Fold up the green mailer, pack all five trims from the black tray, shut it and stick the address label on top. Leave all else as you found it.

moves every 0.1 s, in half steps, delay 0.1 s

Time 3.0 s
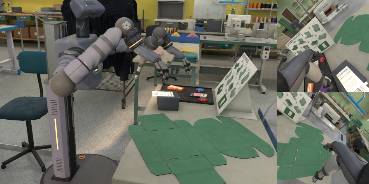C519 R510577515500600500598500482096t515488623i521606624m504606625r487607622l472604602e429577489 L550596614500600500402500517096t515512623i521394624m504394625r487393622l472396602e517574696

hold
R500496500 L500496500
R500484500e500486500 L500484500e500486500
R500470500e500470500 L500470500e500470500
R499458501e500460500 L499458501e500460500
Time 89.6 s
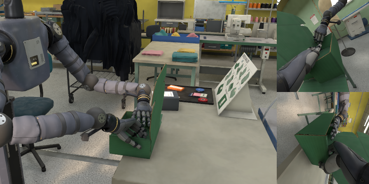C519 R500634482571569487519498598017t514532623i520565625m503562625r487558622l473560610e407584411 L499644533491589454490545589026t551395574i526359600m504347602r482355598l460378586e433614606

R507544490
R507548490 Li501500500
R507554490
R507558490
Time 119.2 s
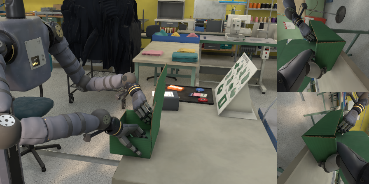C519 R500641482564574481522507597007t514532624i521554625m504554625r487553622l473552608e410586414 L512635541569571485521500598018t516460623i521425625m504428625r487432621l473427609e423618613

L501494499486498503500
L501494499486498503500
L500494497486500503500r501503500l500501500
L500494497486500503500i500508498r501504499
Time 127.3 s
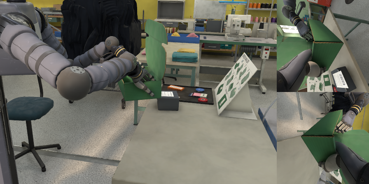C519 R511600542566574512474507596007t513532625i518553625m504554625r487553622l471551609e462558442 L494598601566572519472500596007t513457623i521435624m505435625r488435621l473434609e388599634

Rr500498499 B500500574
Lm500508497 B500500570
B500500565
B500500558
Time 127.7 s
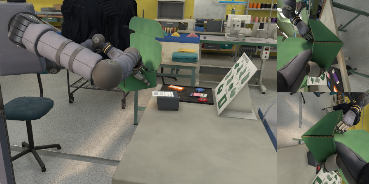C519 R506600571562574525456507589007t513532625i518553625m504554625r487553622l471551609e476558460 L478598625561572532454500589007t513457623i521435624m504435624r488435621l473434609e371599636

B500500550
R499498499 L503498494 B500500540
B500500530
B500500519
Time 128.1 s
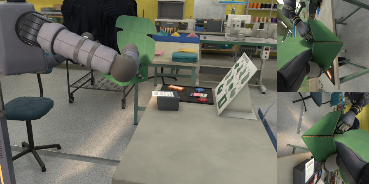C519 R499600593558574534442507581007t513532625i518553625m504554625r487553622l471551609e486558479 L462598642556572541440501580007t513457623i521435624m504435624r488435621l473434609e355599636

R500498500 L501498493 B501500508
R499498499 L503498492 B506500501
L504498493 B517500499
B529500499
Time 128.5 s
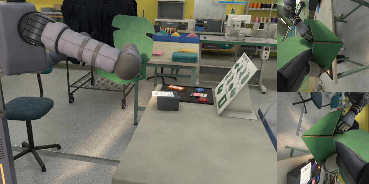C519 R498600598557574536439507579007t513532625i518553625m504554625r487553622l471551609e491558485 L460598646554572543438500578007t513457623i521435624m504435624r488435621l473434609e354599638

R506504509 B541500499
B551500499
Rt502535484i502483492m501493497r500499500l501497499 B557500500
B561500500
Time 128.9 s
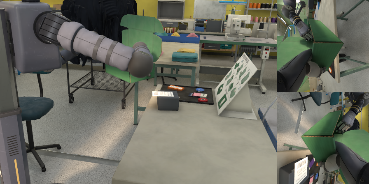C519 R511600607557574536440507579007t513532625i518553625m504554625r487553622l471551609e502558493 L473598656554572543438500578007t513457623i521435624m504435624r488435621l473434609e366599647

B562500499
B560500499
Ll501500500 B556500500
R496496501500502500500 B549500500
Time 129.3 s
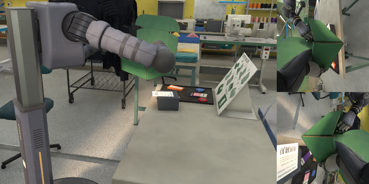C519 R533600624556574536440507579007t513532625i518553625m504554626r487554622l471551609e524558509 L495598672554572543438500578007t513457623i521435624m504435624r488435621l473434609e388599663

B539500499
L496494493l499500500 B527500499
B514500500
B504500498
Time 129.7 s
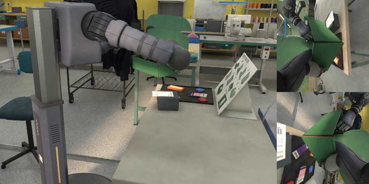C519 R548601634556575535440508580007t513532625i518553625m504554626r487554622l471551609e538558520 L510599683554573542438500578007t513457623i521435624m504435624r488435621l473434609e402599674

B500500492
B499500482
B499500472
R503502500 L506500494 B500500462
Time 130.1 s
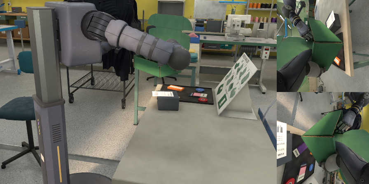C519 R549600631558574534442508581007t513532625i518553625m504554626r487554622l471551609e537558517 L513598681556572541440501580007t513457623i521435624m504435624r488435621l472433609e406599675

B500500454
R499498499 B500500447
B500500441
L500498494 B500500435
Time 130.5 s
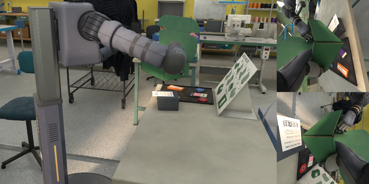C519 R556600612562574526454507588007t513532625i518553625m504554626r487554622l471551609e529558501 L527598666561572533451501587007t513457623i521435624m504435624r488435621l472433609e420599675

R500498500 B500500429
R500498500501502501500 L501498493 B500500425
L500498494500502500500 B500500423
Rl502497499 B500500422
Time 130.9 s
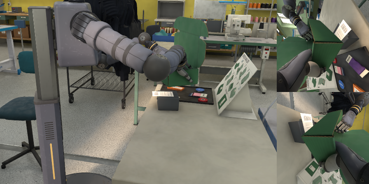C519 R562600581566574512474507596007t513532625i518553625m504554626r487554622l471551609e511558478 L545598640566572520471501596007t513457623i521435624m504435624r488435621l472433609e442599671

L499498496 B500500421
B500500421
B500500422
B500500426
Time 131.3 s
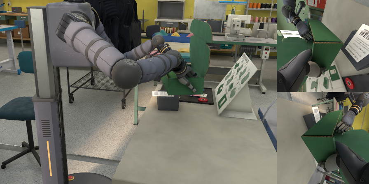C519 R559600545567574496498507600007t513532625i518553625m504554626r487554622l472551609e485558458 L557598606569573503496500600007t513457623i521435624m504435624r488435621l472433609e465599662

B500500430
B500500435
Rt502534485l502496498 B500500441
L496498499 B500500449
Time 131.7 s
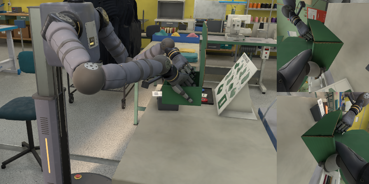C519 R549600511564574480522507597007t513532625i518553625m504554626r487554622l472551609e453558443 L561598571567573487520500598007t513457623i521435624m504435624r488435621l472433609e487599645

B500500457
L497498500497500500500 B500500465
R503498506 B500500473
R503498506 B500500483
